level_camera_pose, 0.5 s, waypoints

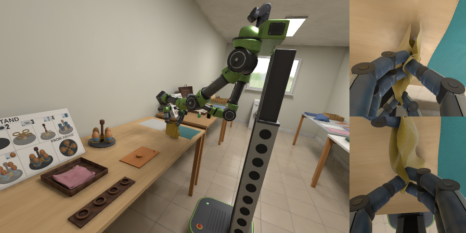R 73 421 1341, -21 97 10, 45 1 89, 0, tips 0 -11 146, 12 3 147, -12 2 147. L -8 424 1378, 21 97 -9, 38 1 93, 0, tips 0 5 145, 12 -6 147, -12 -4 148. Base. Camera 1381, 3 26 97, 99 -11 0
R518605585479597510545501589000t500500500i500500500m500500500 L498606594521597491538501593000t500500500i500500500m500500500 B500500500

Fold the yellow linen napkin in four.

R520615579484597519545490589000t500512495i500490495m500490496 L500616588525597501538490592000t500489495i500510496m500511495
